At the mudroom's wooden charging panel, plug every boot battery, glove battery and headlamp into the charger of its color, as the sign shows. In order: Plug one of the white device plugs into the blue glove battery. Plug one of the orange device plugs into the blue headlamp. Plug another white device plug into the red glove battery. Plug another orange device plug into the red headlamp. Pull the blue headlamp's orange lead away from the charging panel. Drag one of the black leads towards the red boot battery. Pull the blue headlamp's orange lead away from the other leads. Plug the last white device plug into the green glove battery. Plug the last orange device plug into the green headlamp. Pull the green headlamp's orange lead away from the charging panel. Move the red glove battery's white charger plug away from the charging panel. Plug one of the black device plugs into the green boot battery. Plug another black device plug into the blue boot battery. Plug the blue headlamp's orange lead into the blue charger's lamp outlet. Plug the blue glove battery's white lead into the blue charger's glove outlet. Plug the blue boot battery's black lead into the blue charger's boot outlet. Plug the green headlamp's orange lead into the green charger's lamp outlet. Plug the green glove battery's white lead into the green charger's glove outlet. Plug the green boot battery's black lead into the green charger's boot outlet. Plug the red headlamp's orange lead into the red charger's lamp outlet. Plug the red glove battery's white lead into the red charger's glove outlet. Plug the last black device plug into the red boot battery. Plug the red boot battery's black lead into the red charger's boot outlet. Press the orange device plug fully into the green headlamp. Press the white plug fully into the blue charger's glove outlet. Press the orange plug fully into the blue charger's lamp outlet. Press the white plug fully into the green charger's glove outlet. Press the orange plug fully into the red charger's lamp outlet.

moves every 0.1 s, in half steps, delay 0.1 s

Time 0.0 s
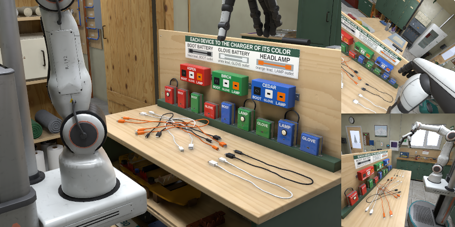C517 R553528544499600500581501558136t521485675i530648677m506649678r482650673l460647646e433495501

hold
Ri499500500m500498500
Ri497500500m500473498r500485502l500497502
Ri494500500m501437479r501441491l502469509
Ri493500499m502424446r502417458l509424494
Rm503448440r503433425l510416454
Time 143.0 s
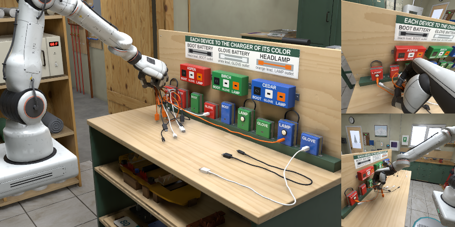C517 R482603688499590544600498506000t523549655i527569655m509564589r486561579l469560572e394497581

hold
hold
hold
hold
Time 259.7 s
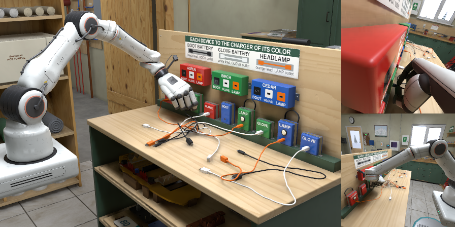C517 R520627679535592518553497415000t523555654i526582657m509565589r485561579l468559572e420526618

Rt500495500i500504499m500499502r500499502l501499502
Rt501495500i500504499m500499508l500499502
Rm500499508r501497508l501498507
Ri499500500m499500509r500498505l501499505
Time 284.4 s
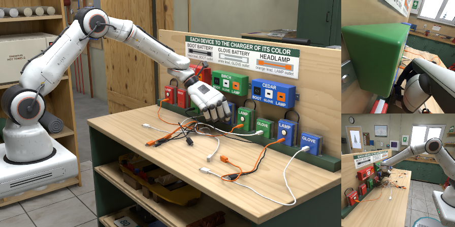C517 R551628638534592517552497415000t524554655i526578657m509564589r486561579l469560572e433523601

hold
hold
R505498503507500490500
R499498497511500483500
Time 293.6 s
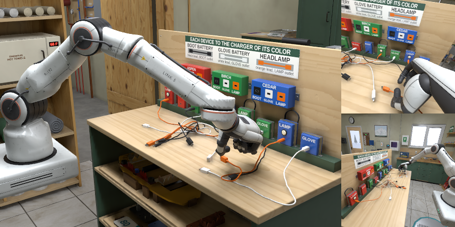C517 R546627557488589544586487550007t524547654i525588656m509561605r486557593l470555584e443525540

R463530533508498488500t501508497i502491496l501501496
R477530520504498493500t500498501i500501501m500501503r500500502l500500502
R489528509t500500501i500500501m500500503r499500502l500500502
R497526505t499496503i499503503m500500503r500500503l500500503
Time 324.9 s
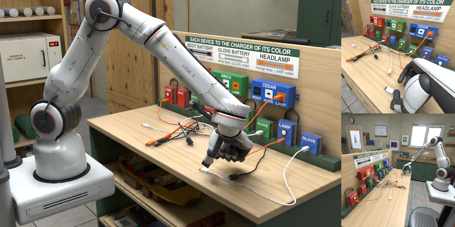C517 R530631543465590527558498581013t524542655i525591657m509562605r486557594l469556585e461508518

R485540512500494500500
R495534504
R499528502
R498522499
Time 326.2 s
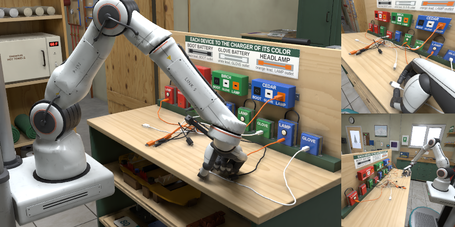C517 R528640544464590526556499583005t526547654i525584656m509562605r486557594l469556585e466512517

Rt499503499i501498499m500500497r500500497l501500498
Rt499506498i501496498m500499495r500500496l501501496
Ri501495497r500500496
Rt499507499i501494498m500500495r500500496l501501496
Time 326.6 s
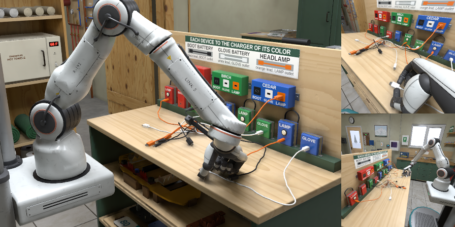C517 R528640544464590526556499583003t526547653i526583656m509561601r486557591l470556582e466512517

Rt499506499m500500495r500500496l501501497
Rm500500496r500500496l500501497
Rt499507499i500494498m500500496r500501496l500501497
Rm500500496r499501496l500501497
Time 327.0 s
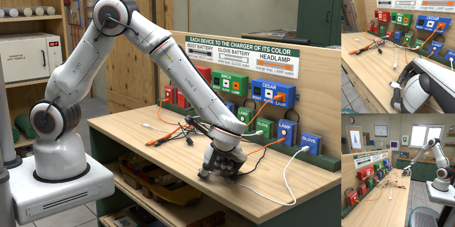C517 R528640544464590526556499583003t526548653i526582656m509561596r486557586l470558577e466512517

R498498503t500512496i502489495m500501497l500501497
R498488503t501520491i504482490m500502498r499502498
R499476502500502500500t502523489i504479487m500502498r500502498l500500498
R498464499501508498500t502520491i502480489m500501497r500502498l500501498
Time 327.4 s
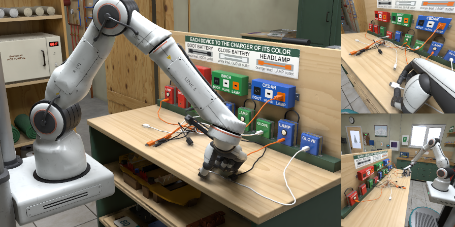C517 R528639545464590526556499583002t525549653i529582657m509563592r486559582l469559574e465511517

R500460500499516497500t503515494i499484491m500501496r500501497l500501497
R501462503496524495500t503510496i499488494r500501497
R501464506496530492500t504512495i501486493r499502498l500500499
R501464506496534492500t503515493i502484491
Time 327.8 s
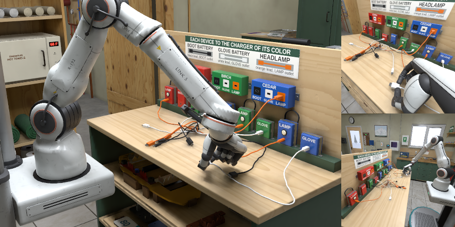C517 R529631545470591529567498574003t525549654i526583657m509564588r486560579l469560571e454504520

R504462508496534492500t503518492i503482490m500500501r500501500l501500501
R507462512497534491500t503520490i504480488
R507462512495534489500t504522489i505478487
R505460513495534489500t504523489i503477486
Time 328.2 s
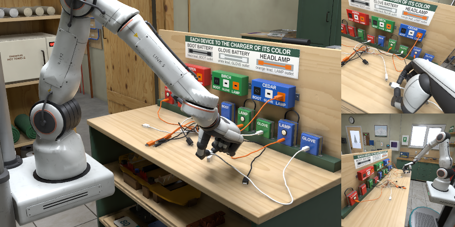C517 R531623547484593533584495554003t525549654i528582657m509564588r486562579l469560572e439498525

R509458516495534489500
R508456517496532488500t503523488
R508456517497532486500
R507454519499534487500
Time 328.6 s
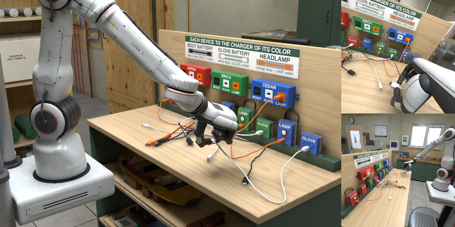C517 R534614550500595532594489532003t526549654i526582657m509564588r486562579l469560572e422495530

R507452522501534488500
R510452524502532487500
R514452526503532488500
R520454531504532491500
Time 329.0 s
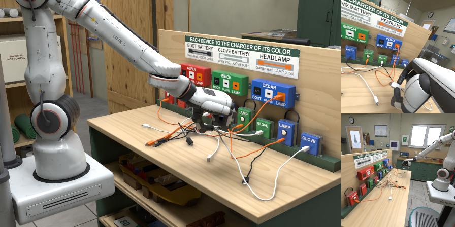C517 R537604555517594530598480507003t526549654i526582657m509564588r486562579l469560572e407495531

R527456535507534493500
R533462537508534496500
R539466538508536498500
R544470539509536501500
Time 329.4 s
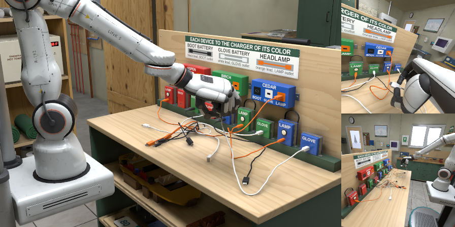C517 R544595562529591529595476481003t526549654i526582657m509564588r486562579l469560572e406495529

R545474537511536502500
R545480537512536503500
R541486535511536505500
R541488535510538507500
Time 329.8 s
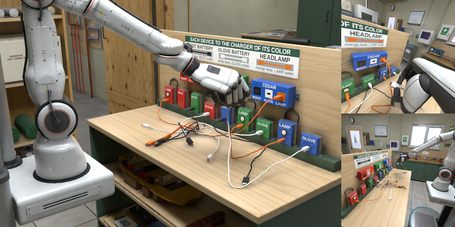C517 R554591571534590528587481453003t526549654i526582657m509564588r486562579l469560572e417494531

R541492532510536507500
R541496532510536507500
R539500528509536508500
R538500530509536508500
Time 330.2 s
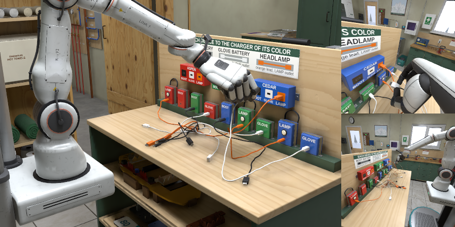C517 R563590578536590524571490430003t526549654i526582657m509564588r486562579l469560572e431496539

R534504528510532507500
R533508527508526506500
R527508518505518503500
R513504509
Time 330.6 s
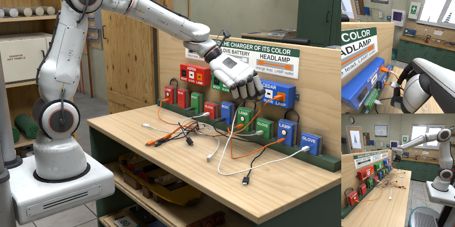C517 R571591584537590522553499415003t526549654i526582657m509564588r486562579l469560572e442500547

hold
Rt503522489i504479487
Rt503518491i504482490m500500499
Rt502514494i502486493m500501498r499501498l500501499
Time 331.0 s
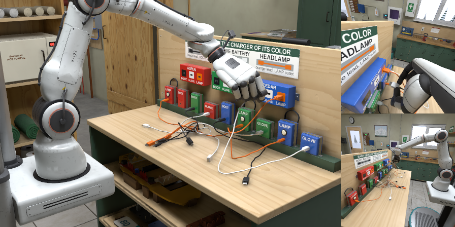C517 R572592584537590521552499415002t526549654i528582657m509564588r486562579l469560572e443500547

Rt502510496i499488494l500500499
R498498496m500500501r500500499
R499498494i501489494r500500501l501499501
hold
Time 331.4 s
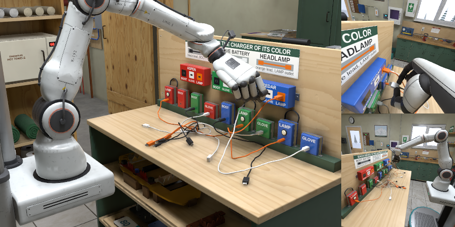C517 R572592584537590521552499415003t526549654i526582657m509565588r486562578l468560571e443500547

hold
hold
R516492516503494502500
R530486530504488505500
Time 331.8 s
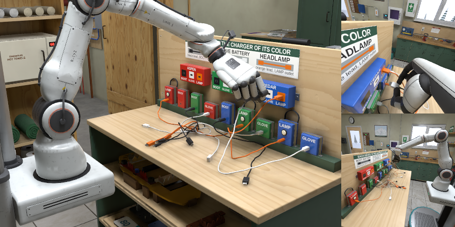C517 R572592584537590522552499415003t526549654i526582657m509565588r486562579l469560572e443501547

R526490522502490504500t502512495i501488494m500499501r500499500
R507496507502496501500t503514493i502486492
R498496499t503517492i503484491
Rt502513494i502487493m500501499r500501499
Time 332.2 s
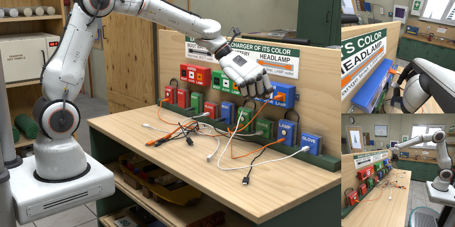C517 R576590589533591525557502418003t527549654i526582657m509564589r486561579l469560572e446502548

Rt502511496i502490495
hold
R498498499m500499500
R507498504500492500500
R517498511498486499500
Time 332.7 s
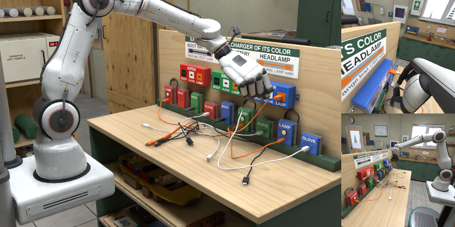C517 R576590589533591526558502418003t527549655i526582657m509564588r486562579l469560572e446502548

R517498511
R512496508501496498500
R507496504501500498500t501511495r499500500
R503498502
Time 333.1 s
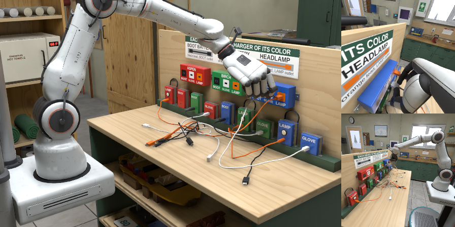C517 R580590591532591527563501422003t527549655i526582657m509564588r486562579l469560572e448503549

R503498507502506501500
R501498506503510502500
R502498504t501512495i502488494
Rt502514494i503486493m500500501
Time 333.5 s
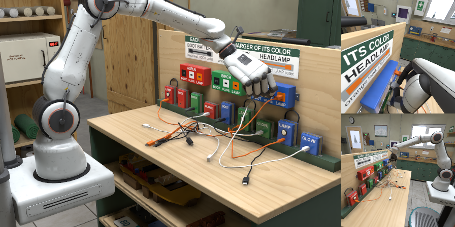C517 R580590592532591527559503419003t527549654i526582657m509564588r485562579l469560572e450504550

Rt502517492i503484491
Rt503519491i504482489
R499498502498502499500t503525488i505477486l501500501
R502498504497504498500t504530484i505471481
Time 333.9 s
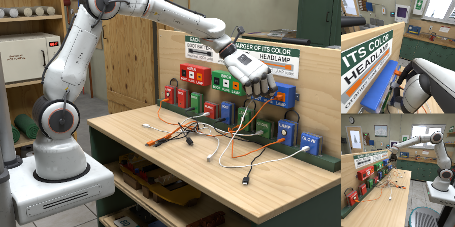C517 R581590592533591526558503419002t527549654i529582657m509564589r485562579l469560572e450504551

R504498508497506498500t504530483i504470479
R506498506498508499500i507470480
R506500506500510500500t505531482i507470480
R508500506502508501500
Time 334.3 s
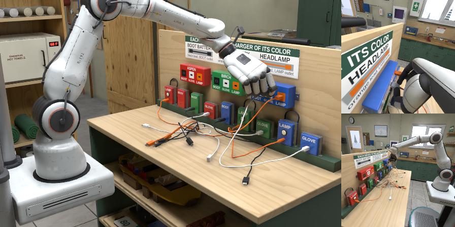C517 R581590593535591523554501416002t526549655i525582657m509564589r485562579l469560572e451505553

R510500507
R511500505
R511498505
R510498507
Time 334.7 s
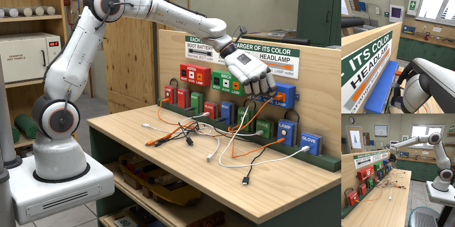C517 R582590593535591523551501414002t525550654i525583657m509564589r485562579l469560572e453506553

R512500508
R510500509t504530482
R510500509500500500500
hold
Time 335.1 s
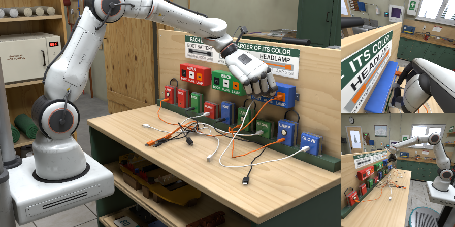C517 R583590593536591522551501414002t523550654i525583658m509564589r485562579l469560572e453506554

hold
R499500504
R496500502t505523488i505475485
Rt502508497i502491496l501500500
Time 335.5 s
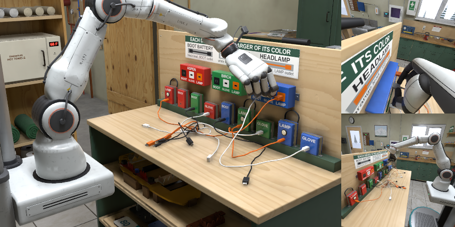C517 R583590594536591522551501414002t522550654i525583658m509564589r485562579l469560572e453506554

Rt500499500i499500500l500500501
R498498503t499498500i499501500l500500501
Rt500497500i500502500l501500500
Rt500497500l501500500
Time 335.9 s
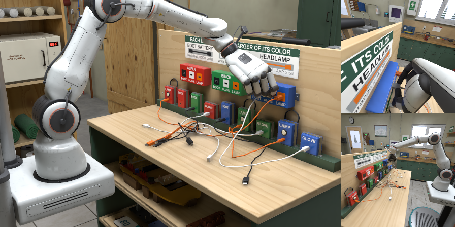C517 R583590594536591523551501414005t522549654i525586658m509564589r485562579l468560573e453506554

Rt500496500i499505499m500499502r500499502l501499501
Rt501497500i499504498m500499508r500500505l500500504
Rt502498500m500498510r500499506l501499505
Rm500499510r501497509l502496506
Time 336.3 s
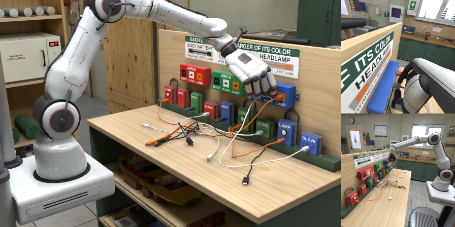C517 R582590594535591522551501414009t523545654i525589656m509562595r485561583l468559575e453506554

Rm500500503l501497507
Rm500500503r500499503
Rm500500503r500500503
Rl501500502
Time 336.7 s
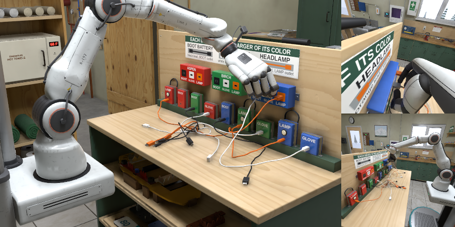C517 R582590594536591522551501414010t524544654i525589656m509561602r486558590l469556583e453506554

Rm500501503
Rr500499502
R493496493
R486492488
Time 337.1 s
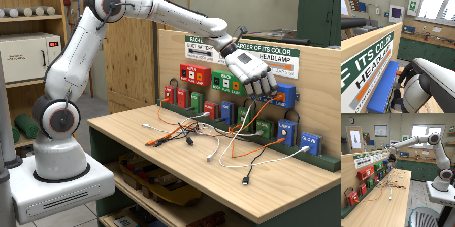C517 R582590594535591522551501414010t524544654i525589656m509562605r486557594l470556584e452506554

R478482485i500500501
R473474482t501498500i500501500
R466470475499496497500t500498501
R462470470498490496500
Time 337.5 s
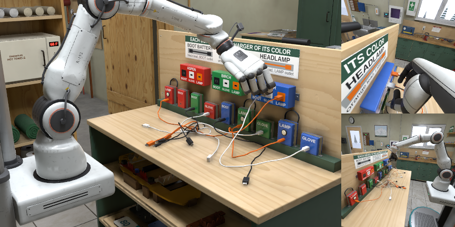C517 R577585590536590523552501415012t524543654i525591656m509562605r486557594l470556584e446502550

R467480470494480494500
R475492473492472490500
R479504474492468490500
R480506472492466490500
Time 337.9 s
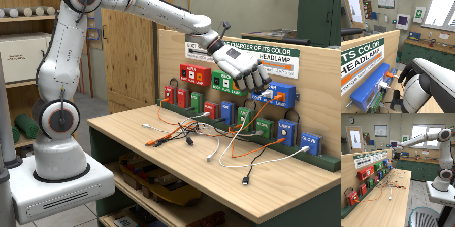C517 R571583585537589525567493426013t524542655i525591656m509562605r486557594l470556584e435497542

R481510471493466488500
R479510471495466489500
R479514471497466491500
R481516468497466491500
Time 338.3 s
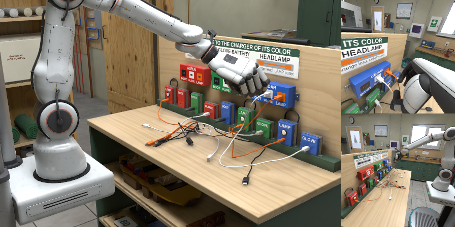C517 R567586579536588531583484447013t524542655i525591656m509562605r486557594l470556584e426495535

R482520469497466493500
R484520467497464493500
R485522468499464494500
R486526467499464497500
